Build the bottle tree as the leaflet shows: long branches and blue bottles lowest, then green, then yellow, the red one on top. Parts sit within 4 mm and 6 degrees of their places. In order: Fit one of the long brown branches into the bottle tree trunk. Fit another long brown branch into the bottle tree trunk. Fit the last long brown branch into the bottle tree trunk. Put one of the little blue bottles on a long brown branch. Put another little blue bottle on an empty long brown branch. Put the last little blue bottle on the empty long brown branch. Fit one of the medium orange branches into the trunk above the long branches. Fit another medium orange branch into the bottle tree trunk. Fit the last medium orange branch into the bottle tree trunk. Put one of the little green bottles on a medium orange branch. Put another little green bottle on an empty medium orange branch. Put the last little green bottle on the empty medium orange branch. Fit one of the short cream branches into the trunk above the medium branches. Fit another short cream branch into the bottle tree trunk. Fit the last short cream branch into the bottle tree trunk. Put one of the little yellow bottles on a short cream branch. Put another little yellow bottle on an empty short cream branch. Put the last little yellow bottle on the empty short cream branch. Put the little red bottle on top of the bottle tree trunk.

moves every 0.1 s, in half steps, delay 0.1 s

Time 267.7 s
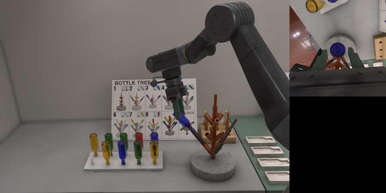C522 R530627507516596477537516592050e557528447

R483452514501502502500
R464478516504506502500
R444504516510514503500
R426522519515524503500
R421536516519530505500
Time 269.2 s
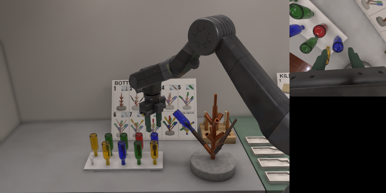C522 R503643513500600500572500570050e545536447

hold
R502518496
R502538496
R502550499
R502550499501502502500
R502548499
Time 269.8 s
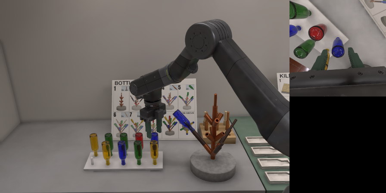C522 R503652513500600500572500570050e544539448

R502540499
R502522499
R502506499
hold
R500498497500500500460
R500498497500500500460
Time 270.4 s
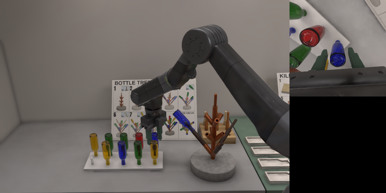C522 R503659513500600500572500569050e542543451

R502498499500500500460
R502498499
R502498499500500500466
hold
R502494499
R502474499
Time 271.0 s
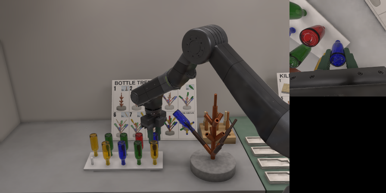C522 R503659513500600500572500569032e542543451

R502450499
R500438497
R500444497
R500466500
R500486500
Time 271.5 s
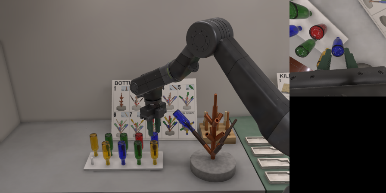C522 R503647513500600500572500569031e544537448

hold
hold
R502512499
R502524499500498500519
R502520499
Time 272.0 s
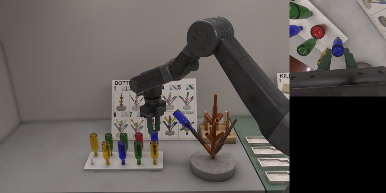C522 R503648513500600500572500569031e545537448

hold
hold
hold
hold
R500500497
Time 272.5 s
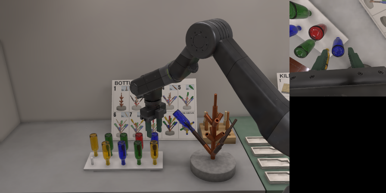C522 R503650513500600500572500570050e544538448

R500516497
R502534499
R502542499
R500536500
R502522499
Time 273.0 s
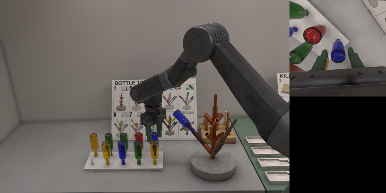C522 R503657513500600500572500570050e542541450

hold
hold
R500498497500500500460
R500498497500500500460
R502498499500500500460
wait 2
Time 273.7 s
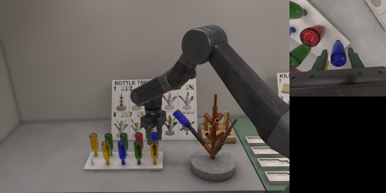C522 R503659513500600500572500570050e541543451

R499498498500500500468
R499494498
R502474499
R502450499
R502438499
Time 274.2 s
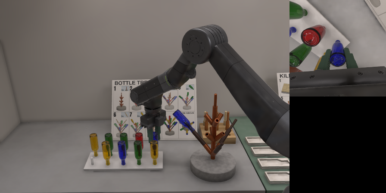C522 R503657513500600500572500570032e542542450

R502442499
R502464499
hold
hold
hold
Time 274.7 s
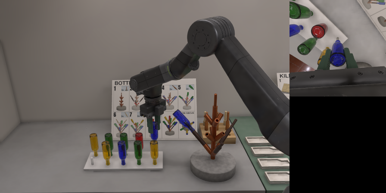C522 R503646513500600500572500570032e545537447

hold
R515484509501502502500
R531468524500504503500
R554456537495510509500
R570452541491516515500
R582452540488520517500
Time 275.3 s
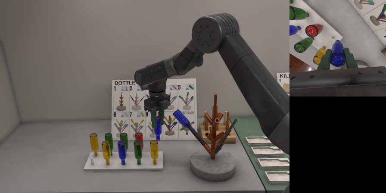C522 R509641518497600498574503567032e550534449

R586454535486522518500
R588456528486524518500
R591458523485524517500
R594460516484522518500
R596464509484522518500
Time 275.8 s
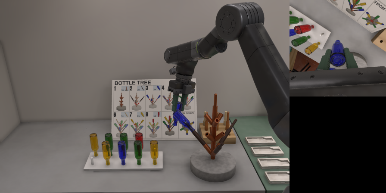C522 R532629527479597489584524549032e568528455

R598466502482522516500
R599468496481522515500
R597470490480522516500
R597472485480522516500
R598474476478520514500
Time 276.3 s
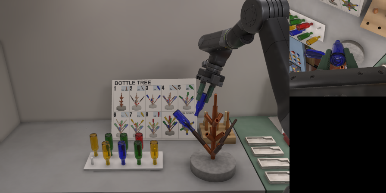C522 R558620528461590479586544525032e586525457

R599478471477518513500
R597482465477518513500
R594484462477518513500
R592486456479516512500
R589490451480514510500
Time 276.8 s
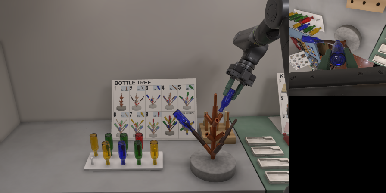C522 R585615521445578470582557499032e603523458

R571496455488508507500
R548502465494504502500
R524502479
hold
hold
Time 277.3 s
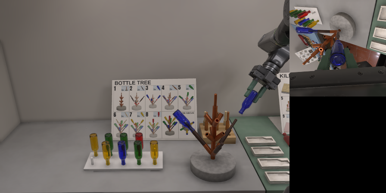C522 R601614512439572467578561487032e613522455

hold
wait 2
R499500498
hold
hold
R498498497
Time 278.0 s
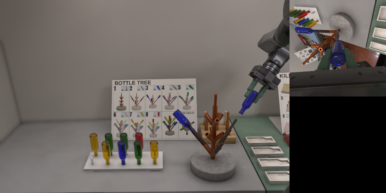C522 R601615512439572467578561487032e613522456

hold
R498498497500500500504
R493506495498498501500
R485516491
R479520489
